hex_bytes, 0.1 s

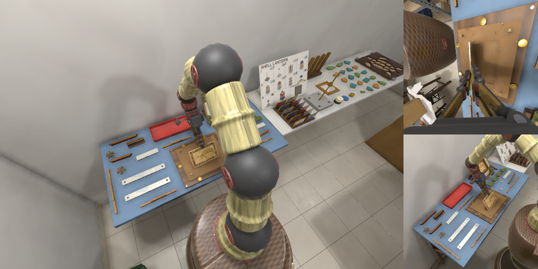R 1 771 483, 25 87 -43, -38 50 78, 1. Base. Camera 895, 0 81 58, 100 0 0

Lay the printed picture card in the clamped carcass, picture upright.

80380A823800800800FF5800800800
